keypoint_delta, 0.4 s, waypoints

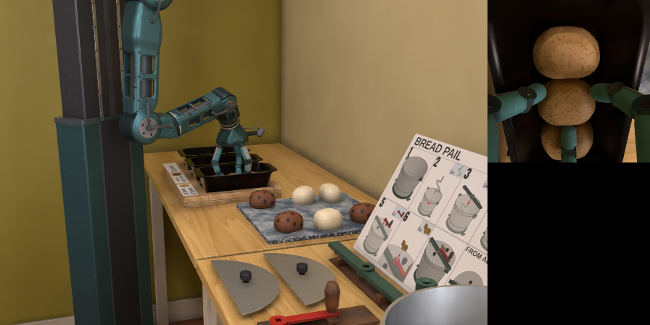R -32 464 1692, 6 100 -5, -24 -4 -97, 57, tips 0 -37 152, 31 18 153, -32 19 152. Base. Camera 529, 0 24 97, 100 1 0

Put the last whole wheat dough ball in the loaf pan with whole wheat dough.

R504474496504499511496499491t500494500i505503500m493504500 B500500500
